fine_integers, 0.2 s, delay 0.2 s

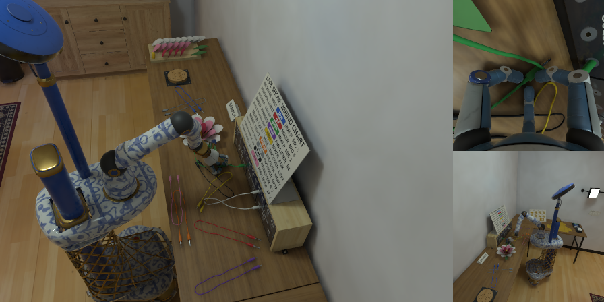R 588 -8 8, 54 -17 -83, 12 -95 27, 23, tips 0 -18 132, 17 10 133, -17 11 132. Base. Camera -65 -997 1430, 38 56 -74, 86 -52 5
58838,-831,758,27841,2865,7942,2264,0,-1814,13223,1694,984,13273,-1690,1111,13229,0,0,0

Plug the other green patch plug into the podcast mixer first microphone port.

58904,-921,185,27815,2869,7936,1114,0,-1246,13268,1172,650,13271,-1249,751,13316,0,2,0
